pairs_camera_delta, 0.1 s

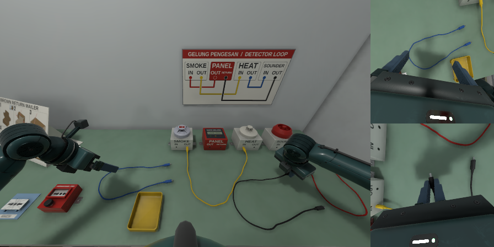R 439 206 522, 40 65 65, 35 55 -76, 12. L -294 139 437, 20 49 85, 90 25 -35, 110. Base. Head 0 35. Camera 540, 0 -82 -57

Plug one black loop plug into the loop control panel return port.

R: position x=-58 y=-15 z=+17 rotation rx=+0.0 ry=-14.5 rz=-10.7 grip=-12 | L: position x=+0 y=+0 z=+0 | base forward=+0 left=+0 turn_left=+0.0 | head pan=+0.1 tilt=+0.0
